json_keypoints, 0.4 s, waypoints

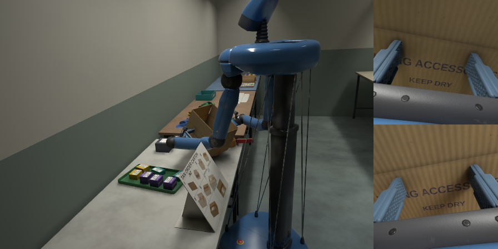R 425 -117 178, 16 98 -8, 87 -10 49, 94. L 455 115 180, -7 -99 -8, -87 10 -48, 94. Base. Camera -817 1428 850, 69 -66 -30, -71 -71 -7
{"right": {"points": [405.9, -234.6, 187.7, 376.0, -110.8, 149.9, 474.8, -122.5, 205.6]}, "left": {"points": [463.6, 234.1, 188.8, 405.1, 120.6, 152.1, 504.1, 108.9, 207.4]}, "base": [0.0, 0.0, 0.000]}

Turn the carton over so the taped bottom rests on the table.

{"right": {"points": [396.1, -228.0, 163.2, 360.1, -103.2, 135.5, 471.1, -118.6, 156.1]}, "left": {"points": [462.1, 229.5, 164.1, 392.4, 119.7, 137.0, 503.4, 103.5, 157.3]}, "base": [-0.2, 0.0, 0.000]}
